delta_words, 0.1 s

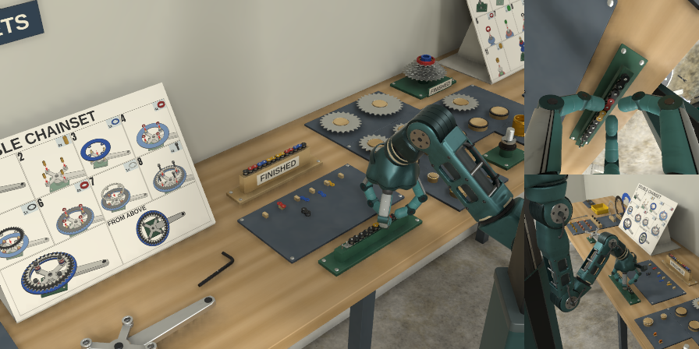R 220 806 1025, 0 100 0, 63 0 -78, 22, tips 0 -20 137, 16 10 136, -17 10 136. Base. Camera 843, -2 56 83, 100 3 0

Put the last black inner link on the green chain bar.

R up 7 close 1t500500500i500500500m501500500 B500500500
